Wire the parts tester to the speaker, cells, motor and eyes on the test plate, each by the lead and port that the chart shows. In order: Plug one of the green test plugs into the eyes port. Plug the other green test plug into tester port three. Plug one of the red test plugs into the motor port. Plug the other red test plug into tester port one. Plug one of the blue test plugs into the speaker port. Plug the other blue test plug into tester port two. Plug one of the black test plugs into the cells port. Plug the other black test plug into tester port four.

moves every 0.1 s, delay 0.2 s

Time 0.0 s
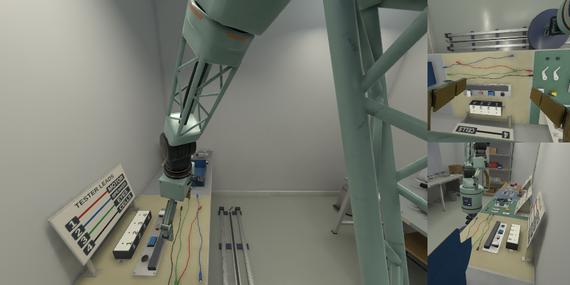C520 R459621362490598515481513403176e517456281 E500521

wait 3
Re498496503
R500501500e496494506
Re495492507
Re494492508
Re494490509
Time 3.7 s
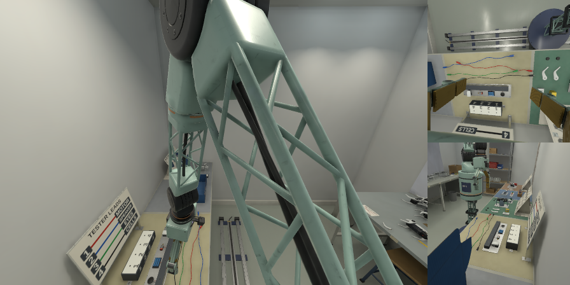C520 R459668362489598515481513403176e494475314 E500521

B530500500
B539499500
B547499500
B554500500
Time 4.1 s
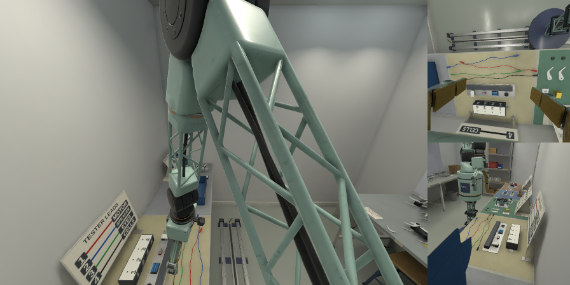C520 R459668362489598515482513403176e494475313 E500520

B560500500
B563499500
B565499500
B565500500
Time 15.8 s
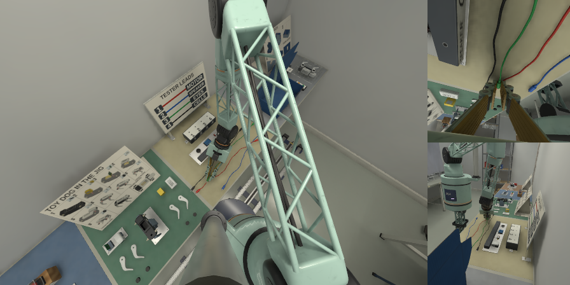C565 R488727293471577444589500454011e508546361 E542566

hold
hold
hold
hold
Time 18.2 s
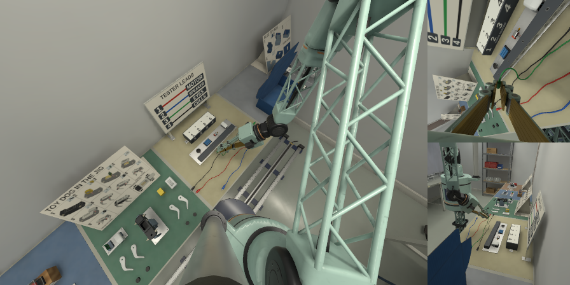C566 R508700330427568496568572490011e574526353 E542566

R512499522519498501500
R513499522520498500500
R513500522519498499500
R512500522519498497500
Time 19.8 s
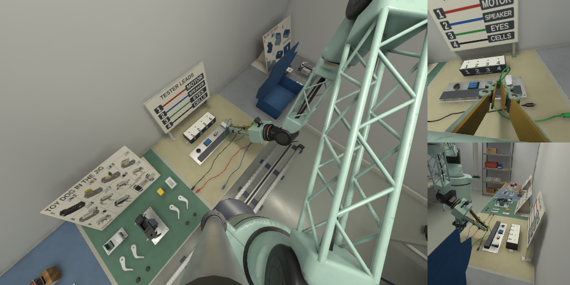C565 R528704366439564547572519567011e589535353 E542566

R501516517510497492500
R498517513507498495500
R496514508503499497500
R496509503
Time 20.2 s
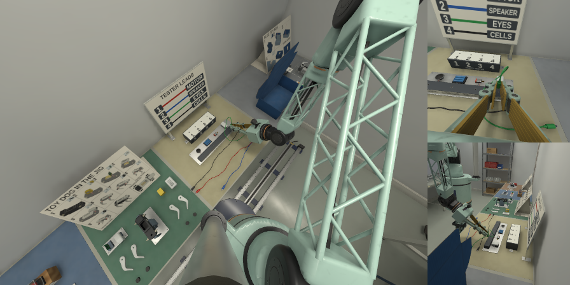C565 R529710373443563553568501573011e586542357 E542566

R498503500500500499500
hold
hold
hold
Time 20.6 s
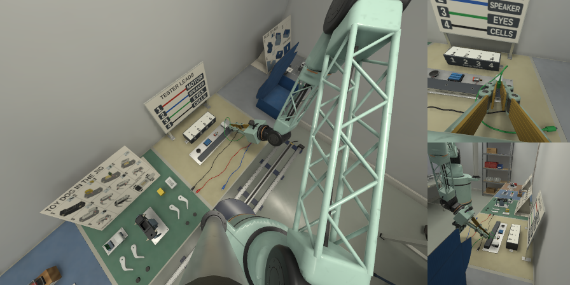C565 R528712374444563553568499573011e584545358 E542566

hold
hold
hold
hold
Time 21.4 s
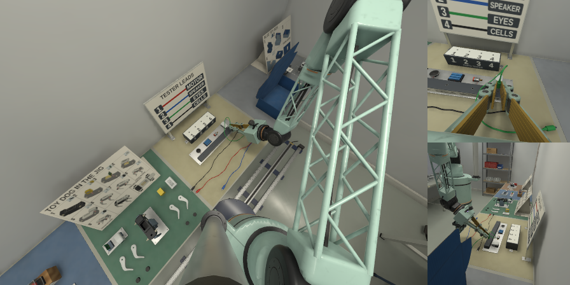C565 R528712374443563553568500573011e584544358 E542566

R501514501
R500509500
R500507500
R500507500
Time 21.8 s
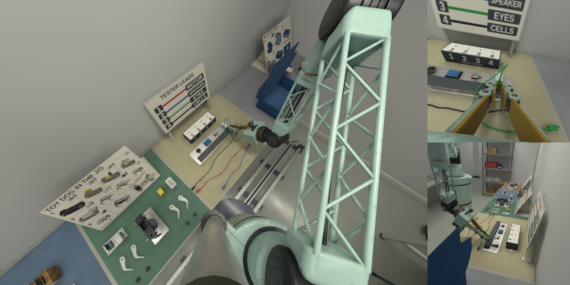C565 R528717374444562554568498573011e585551360 E542566

R500506500
R500504500
hold
hold
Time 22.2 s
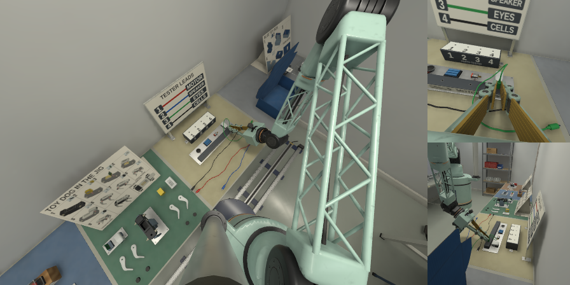C565 R528718374444562555568498573011e585553360 E542566

hold
hold
R500506500
R500509500
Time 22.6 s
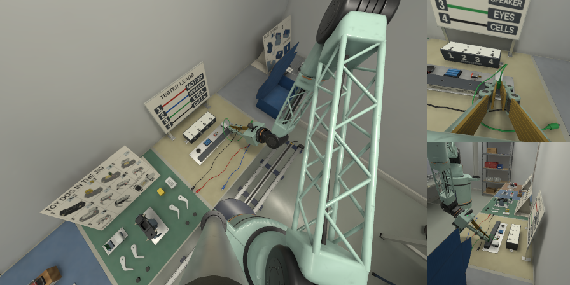C565 R528718374444562555568498573011e585552360 E542566

R500510500
R500510500
hold
R499509500
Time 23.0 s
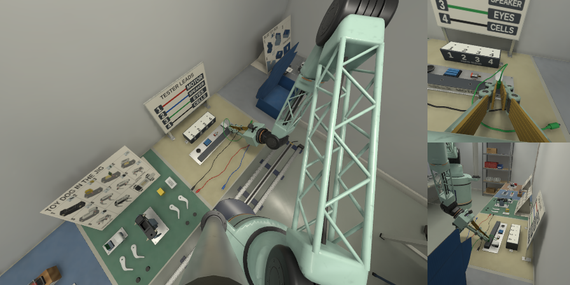C565 R528719375443561556568497573011e586555361 E542566

hold
hold
hold
hold
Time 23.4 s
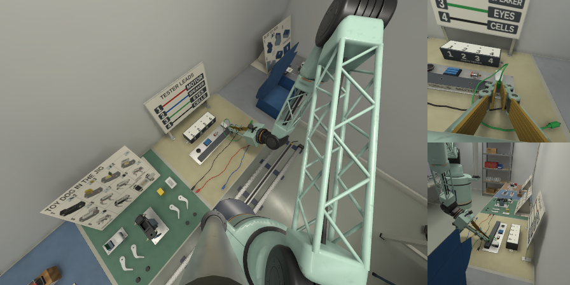C565 R528720374443561555568497573011e586555361 E542566

R498503501
R498500501
R499499501
hold
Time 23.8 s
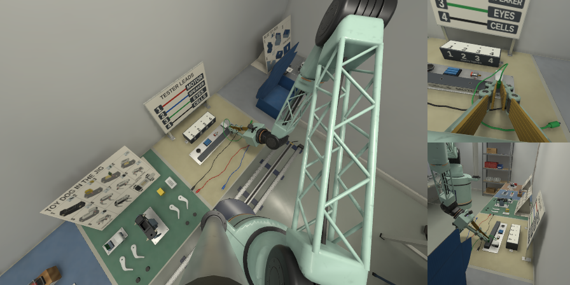C565 R528719374444562555568497573011e585554361 E542566

hold
hold
R499501500
R499503500500500501517
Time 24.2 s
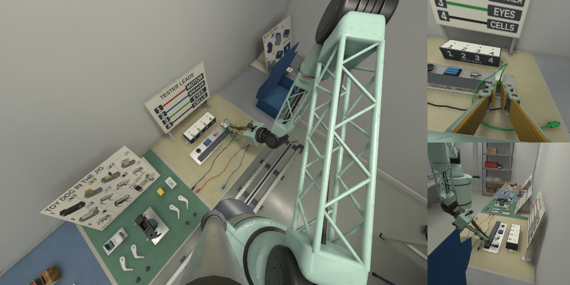C565 R528719374444563554568498573011e585553360 E542566

R499502500
hold
hold
hold
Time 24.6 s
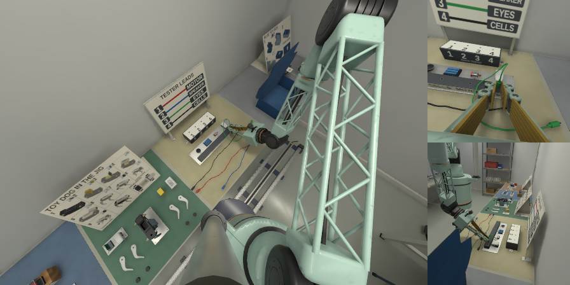C565 R528720374444562554568498573027e585554361 E542566

hold
hold
hold
R509490492
R519480484500500499500
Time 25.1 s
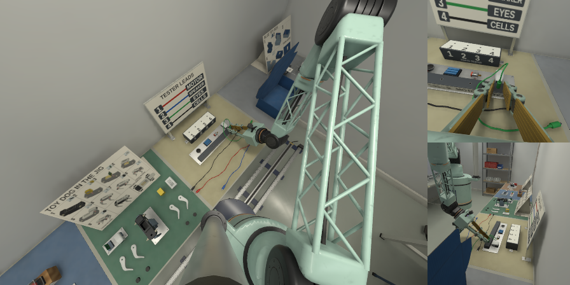C565 R528720374444563554568498573028e585554361 E542566

R528474483502500497500
R529477489504499494500
R523486496506497490500
R515492501508495487500
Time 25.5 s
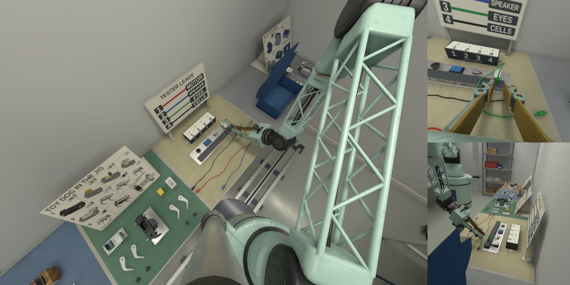C566 R538711368447564556568492573028e595544354 E542566

R508498504508494485500
R508498505508495484500
R508498504508495483500
R507499505508494483500
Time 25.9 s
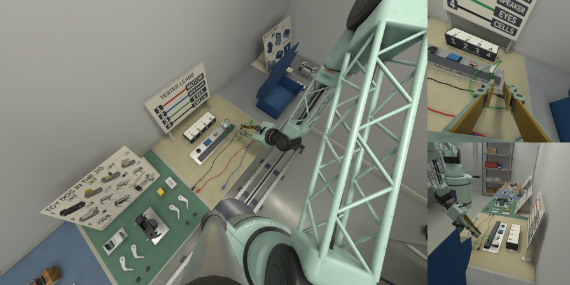C565 R543708369456567560558471576028e593540353 E542566

R507499506507494483500
R507499506507494483500
R507500505506494482500
R507500505506494482500
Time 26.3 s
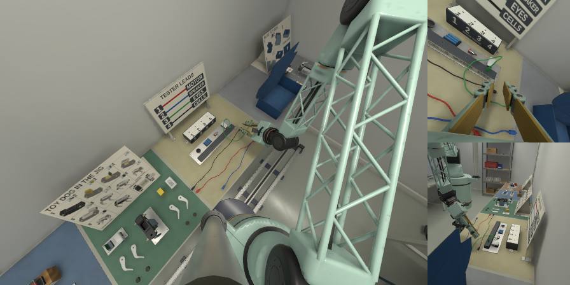C565 R547708371466570563541450577028e587537354 E542566

R506500505506494482500
R506500506505494483500
R506500506504493483500
R507500506504493482500
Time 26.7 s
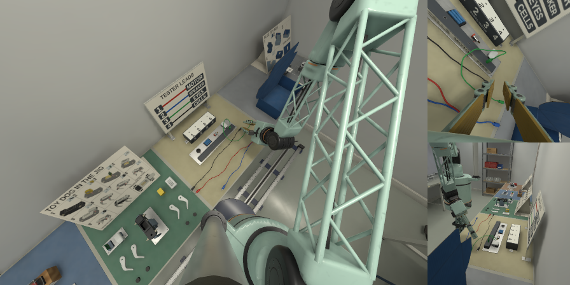C565 R550708373477571566519437575028e579536356 E542566

R507500505504493482500
R506500505504494482500
R506500505503494482500
R505501506503493482500
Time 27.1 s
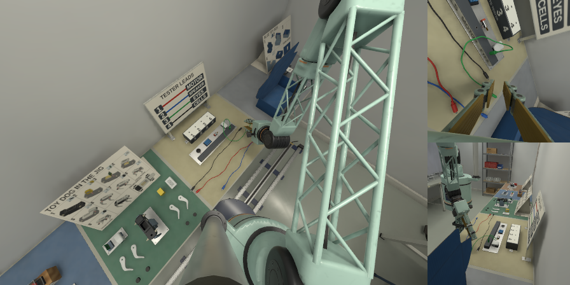C565 R553707375487572568494431572028e572536358 E542566

R506502506502493482500
R506502505502493482500
R505502505501494481500
R505502506501494481500
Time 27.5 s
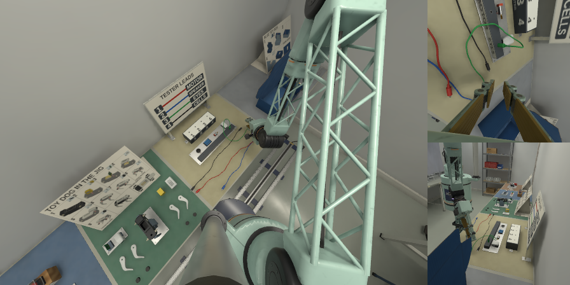C565 R555708378497572569468434568028e565536359 E542566

R505502506501493482500
R505503505501493482522
R505504505500494482500
R504505505499494481500
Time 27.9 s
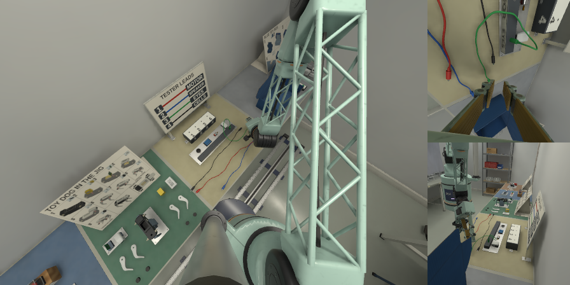C565 R558709380507571570445444562028e556538361 E542566

R505504505499494481500
R504504505499494482500
R503505505499494482500
R503505505498494481500
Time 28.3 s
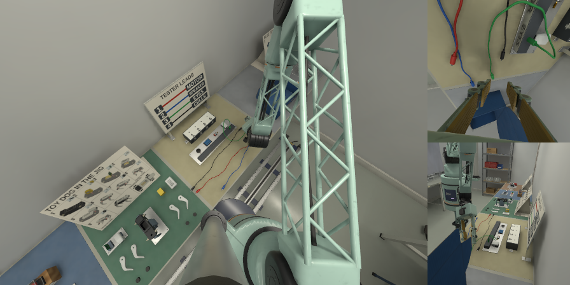C565 R560711382517569570426462555050e547542363 E542566

R503506505498494481500
R503506505498494482500
R502506504498495485500
R502506504498496487500
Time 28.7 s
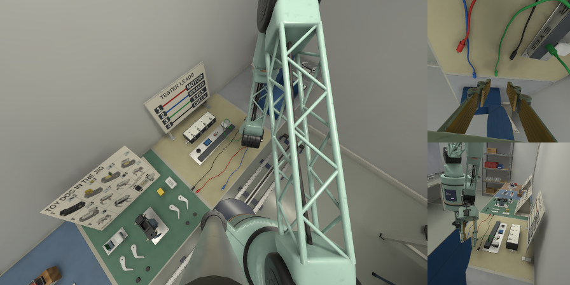C565 R561713384527565571413485548050e538547365 E542566

R502507504499498490500
R501508504499499493500
R501505503
hold
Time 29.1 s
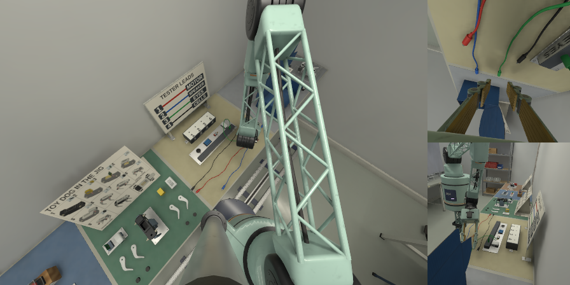C566 R562716386533563571410499543050e532552366 E542566

hold
R499500500500500499500
hold
hold
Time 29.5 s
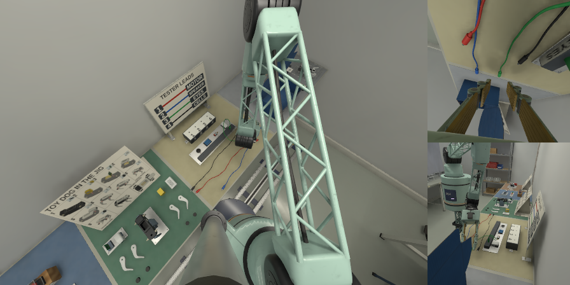C565 R562716386534562570410500544050e531552366 E542566

R504508506500501500478
R506517513
R507524514
R505523511
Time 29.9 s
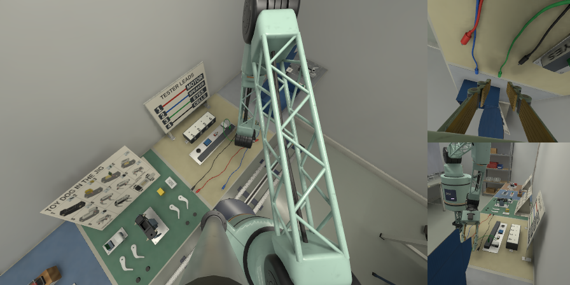C565 R564720388535562570410500544047e532555367 E542566

R503519506
R501515503
R500508500500500501500
hold
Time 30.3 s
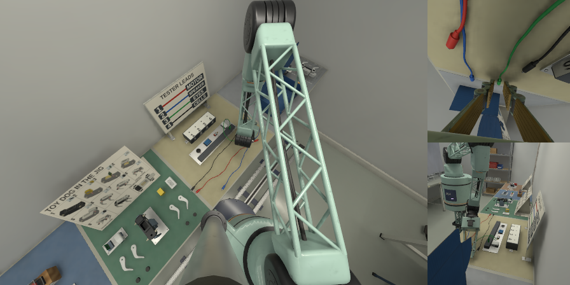C565 R565728392535562570410500544028e534563369 E542566

R500502499499500500490
R500502499499500500490
R500502499499500501490
R501502499500500500480
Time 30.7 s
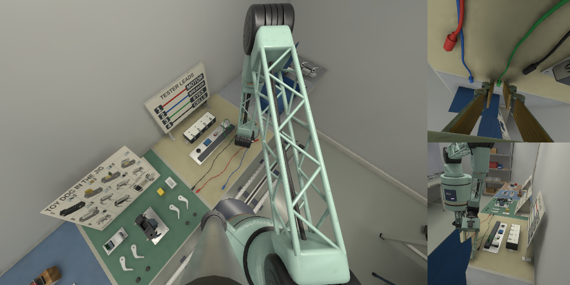C565 R565728392535562570410500544019e534564369 E542566

hold
hold
hold
hold
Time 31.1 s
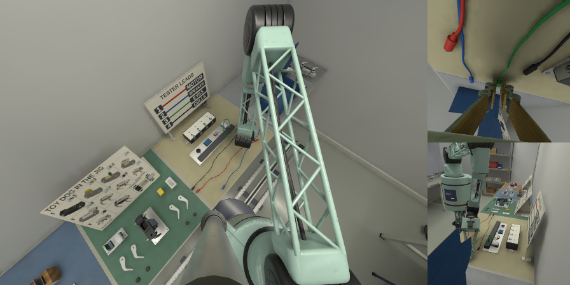C565 R565728392535561571410500545012e534564369 E542566

hold
hold
R498489498
R497476496499500502500
R494462494501502505500
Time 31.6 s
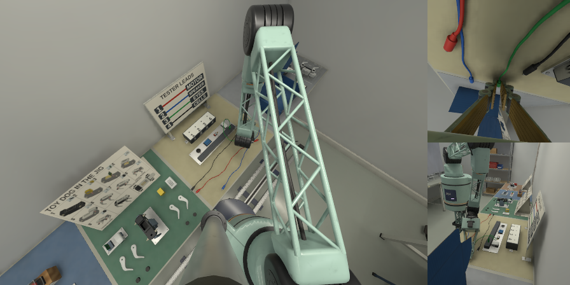C566 R565727391535562571410500544011e534563368 E542566

R491457495502504509500
R489462496503505513500
R490470496504507516500
R489477498504507517500
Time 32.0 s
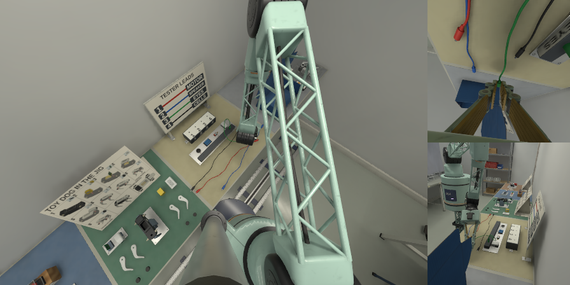C565 R562711389531564570414488549011e534544364 E542566

R488479498504507517500
R486479497503507517500
R485480498503507518500
R483482498502507518500
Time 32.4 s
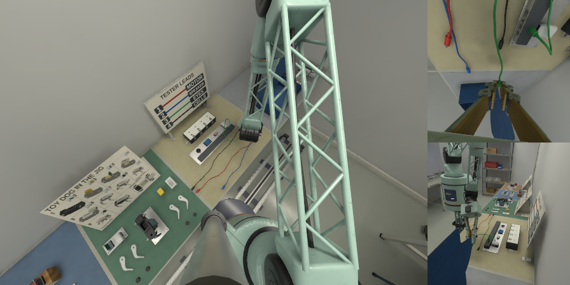C565 R557701388523566571425465557011e536532359 E542566

R482482498502506518500
R481483498501506518500
R480484498501506518500
R478485498500507518500
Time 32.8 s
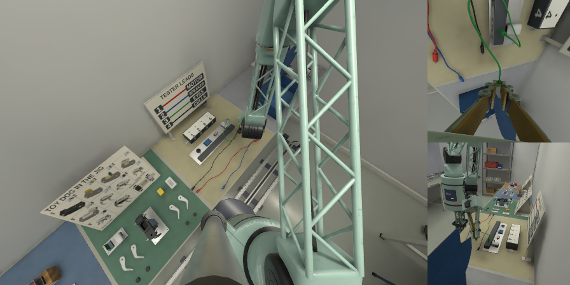C565 R549694387514569571443447563011e536521355 E542566

R476486498500507519500
R475487498499506519500
R475489498499506518500
R474490498498506518500
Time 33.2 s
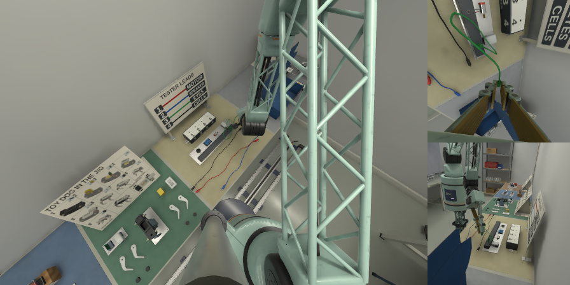C565 R540688386504570571466434567011e535513350 E542566

R473491497498506518500
R473493497497506518500
R472494498496506518500
R471496498495506518500
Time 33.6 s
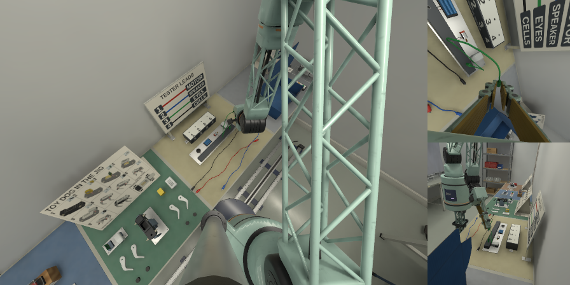C565 R528684385494572569491431571011e532507346 E542566

R470497498495505518500
R470499498494506518500
R470500497493506518500
R470501497493506517500
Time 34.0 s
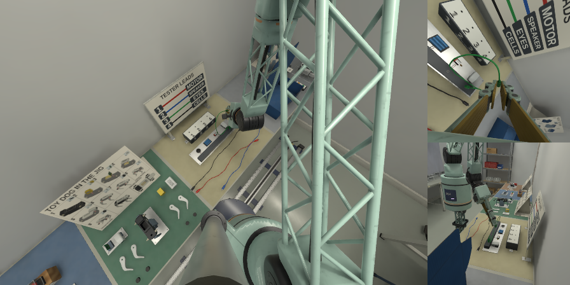C565 R516683384483574566516436576011e529503344 E542566

R469502497492506516500
R468503497491506516500
R468505497491506516500
R469508498490507516500
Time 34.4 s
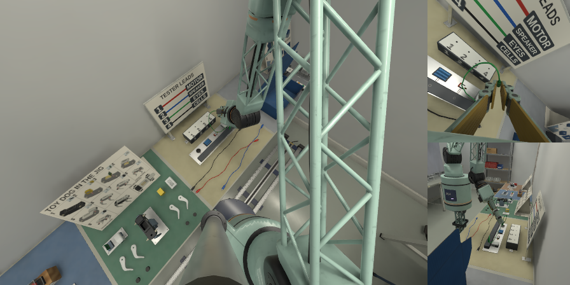C565 R503684383473575560537451579011e525502342 E542566

R469510500490507515500
R470513501489507514500
R472516501488507513500
R474521503488507512500
